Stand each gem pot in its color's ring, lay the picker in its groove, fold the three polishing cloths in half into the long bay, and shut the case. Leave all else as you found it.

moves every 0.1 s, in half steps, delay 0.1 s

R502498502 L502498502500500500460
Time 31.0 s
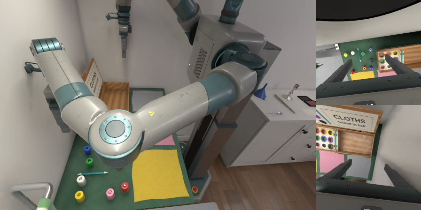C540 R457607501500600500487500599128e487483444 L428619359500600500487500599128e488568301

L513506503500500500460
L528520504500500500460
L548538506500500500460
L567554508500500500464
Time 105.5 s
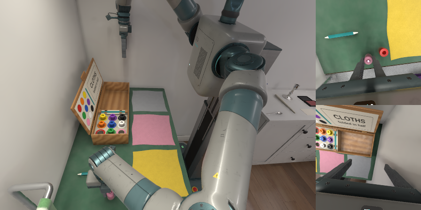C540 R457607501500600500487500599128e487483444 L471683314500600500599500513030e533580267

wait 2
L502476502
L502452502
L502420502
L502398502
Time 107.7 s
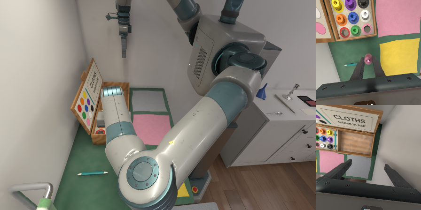C540 R457607501500600500487500599128e487483444 L470655362500600500599500513030e505577285

L500498623
L501506620
L501530602
L503554579
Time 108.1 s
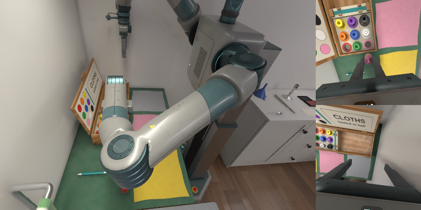C540 R457607501500600500487500599128e487483444 L469655380500600500599500513030e493580299

L502566549
L502558526
L502538510
L503520503
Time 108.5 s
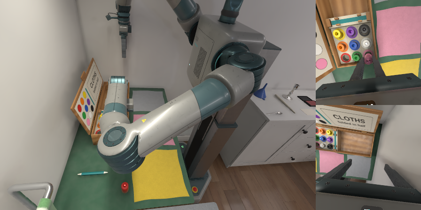C540 R457607501500600500487500599128e487483444 L469663390501600500599500513030e489587308

hold
hold
hold
hold
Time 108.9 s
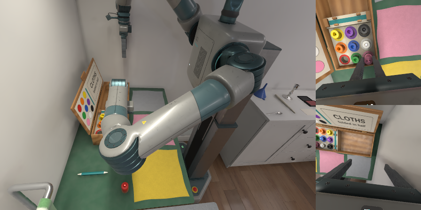C540 R457607501500600500487500599128e487483444 L469666390500600500599500513030e490588309

L502508500
L502518500
L502530500
L502538500
L502536500
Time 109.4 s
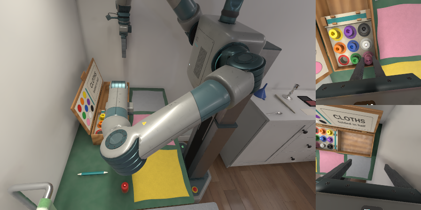C540 R457607501500600500487500599128e487483444 L469669390500600500599500513030e490590309

L502528500
L502518500
hold
hold
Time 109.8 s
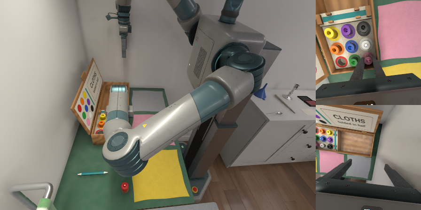C540 R457607501500600500487500599128e487483444 L469674390500600500599500513030e491593309

hold
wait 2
L502498502500500500510
L502498502500500500507
hold
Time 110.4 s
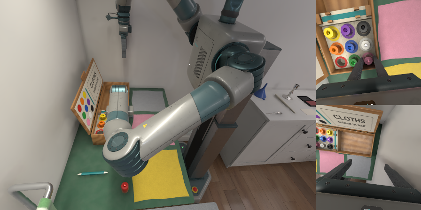C540 R457607501500600500487500599128e487483444 L469674390500600500599500513040e491593309

hold
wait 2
L502476500
L502452498
L505424485
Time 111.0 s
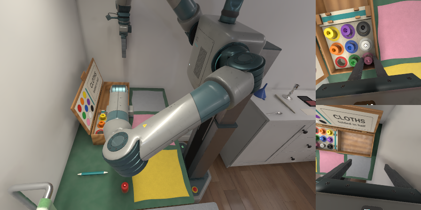C540 R457607501500600500487500599128e487483444 L469673390500600500599500513037e491593309

L509414467
L515430437e520448439
L523458407
L527484388
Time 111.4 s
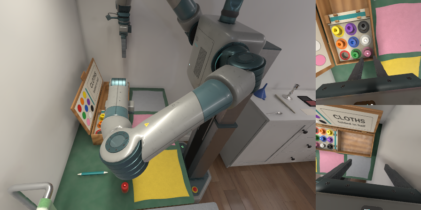C540 R457607501500600500487500599128e487483444 L470661385500600500599500513037e491586304

L529500377
L531506375
L531508375
L531508377
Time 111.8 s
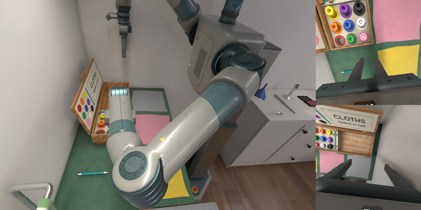C540 R457607501500600500487500599128e487483444 L475661366500600501599500513037e502582289

L531506377
L531506375
L531506375e599468426
L531508375e600466432
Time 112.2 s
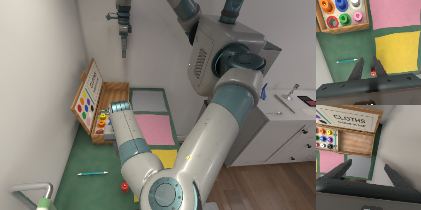C540 R457607501500600500487500599128e487483444 L479662347500600501599500513037e517579275

L529510377e599466438
L526524384
L525542397
L519572426
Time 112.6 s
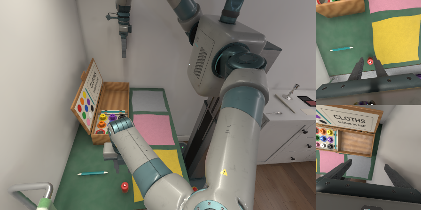C540 R457607500500600500487500599128e487483444 L483665328500600501599500513037e533574265

L513592456
L506592482
L503574495
L502546500
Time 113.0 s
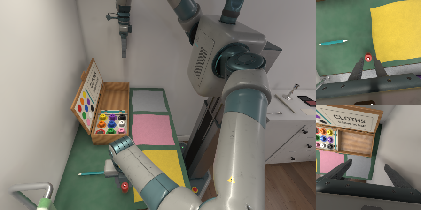C540 R457607501500600500487500599128e487483444 L485678321501600501599499513037e539577264

L502522502
hold
hold
hold
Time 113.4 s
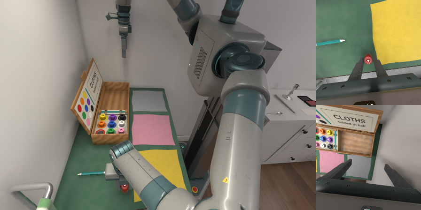C540 R457607501500600500487500599128e487483444 L485682321500600500599500513037e539580264

hold
L500498502500500500495
hold
L502498502500500500495
hold
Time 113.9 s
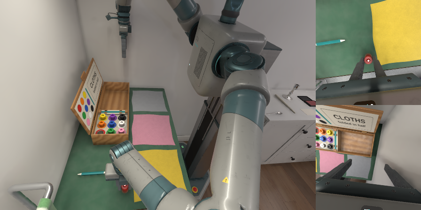C540 R457607501500600500487500599128e487483444 L485682321500600501599500513031e539580264

L502498502498500500495
hold
L501498504500500500495
hold
L500498502500500500504
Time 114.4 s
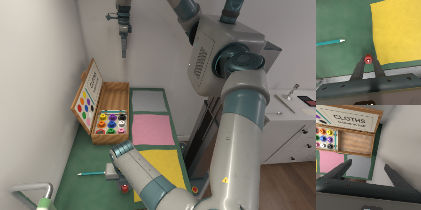C540 R457607501500600500487500599128e487483444 L485682321500600500599500513030e538580265

hold
hold
L502476502
L502450502
L500418502
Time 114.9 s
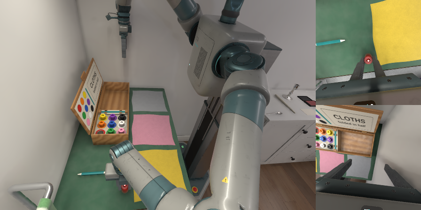C540 R457607501500600500487500599128e487483444 L485682321500600500599500513030e538580265

L503396503e511452483
L501384504e507448486
L498382511e500450490
L482398532e472466504
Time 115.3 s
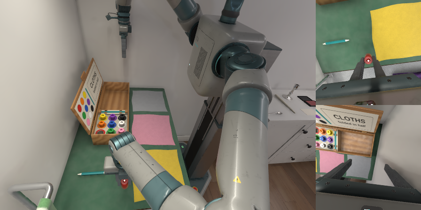C540 R457607501500600500487500599128e487483444 L485669321500600500599500513030e540573262

L467422558e441484521
L450452580e410502540
L441474596500500500500e395512553
L436488602
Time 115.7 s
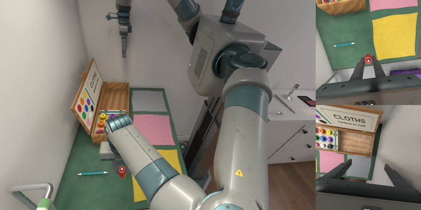C540 R457607501500600500487500599128e487483444 L481655327500600500599500513030e534569264

L434494604
L435496606
L435498606
L435498606
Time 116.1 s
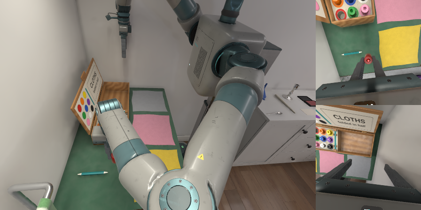C540 R457607501500600500487500599128e487483444 L471654342500600500599500513030e518572273

L435498608
L435498608e409510589
L435496606
L435496606
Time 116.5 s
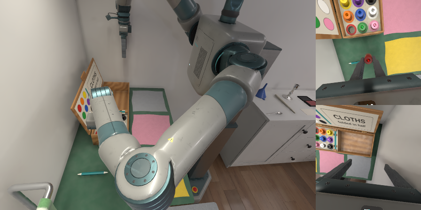C540 R457607501500600500487500599128e487483444 L460654358501600500599499513030e503575286

L435496606
L435498606
L436504604
L445528587
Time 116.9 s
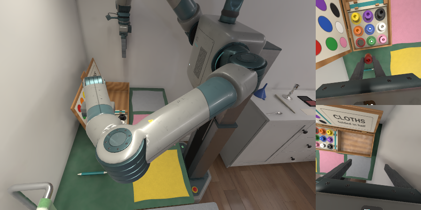C540 R457607501500600500487500599128e487483444 L450654374501600500599499513030e491576300

L458554570
L474564542
L489560523
L497540507
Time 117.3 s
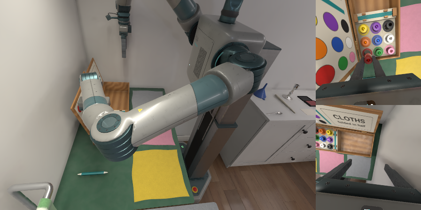C540 R457607501500600500487500599128e487483444 L442660386501600500599499513030e484581313

hold
hold
hold
hold
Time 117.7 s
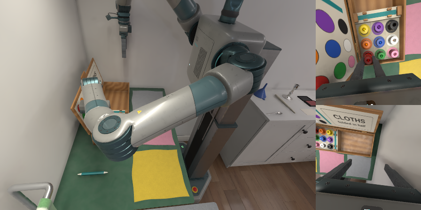C540 R457607501500600500487500599128e487483444 L441665387500600500599500513030e484584315

hold
L502508500
L502518500
L504530499e500512508
L504538499
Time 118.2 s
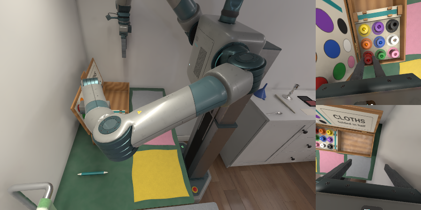C540 R457607501500600500487500599128e487483444 L441667386500600500599500513030e485584315

L502536500
L502528500
L502516500
hold
